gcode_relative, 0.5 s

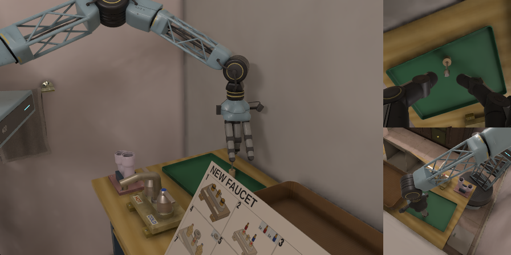R 880 81 936, 0 0 -100, -1 -100 0, 33, tips 0 -29 176, 30 124 157, 0 27 178, -30 119 162. Camera 597 -1047 1453, 11 93 -36, 99 -12 -1

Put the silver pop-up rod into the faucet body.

G91 G1 X0.0 Y0.0 Z-6.4 A0.0 B0.0 C0.0 S26.5
M100 (thumb) 0.0 4.3 -1.0
M100 (middle) 0.0 -6.5 -1.6
M100 (ring) 0.0 1.0 -0.3
